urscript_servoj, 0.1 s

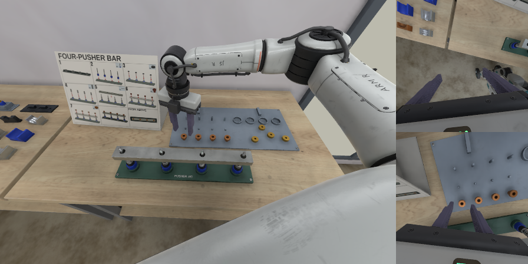R joints 94 23 -100 85 -85 82 -77, 505 -96 62, 0 0 -100, -67 -74 0, 53. L joints -12 118 22 97 118 -94 17, 392 443 257, 0 0 -100, 0 -100 0, 128. Torso joints 383. Base. Head -20 50. Camera 142 -26 480, 60 -22 -77, -34 -94 0
servoj([1.6477, 0.4088, -1.7405, 1.4796, -1.4862, 1.4386, -1.3452]) # right
rq_move(150) # right
servoj([-0.2158, 2.0588, 0.3910, 1.6947, 2.0626, -1.6440, 0.2912]) # left
rq_move(0) # left
set_torso([0.383])
set_base([0.000, 0.000, 0.0000])
set_head([-0.3494, 0.8714])

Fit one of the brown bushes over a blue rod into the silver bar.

servoj([1.6291, 0.4063, -1.7491, 1.4755, -1.5008, 1.4213, -1.3454]) # right
rq_move(176) # right
servoj([-0.2173, 2.0601, 0.3915, 1.6935, 2.0632, -1.6435, 0.2908]) # left
set_base([0.000, 0.000, 0.0002])
set_head([-0.3474, 0.8711])
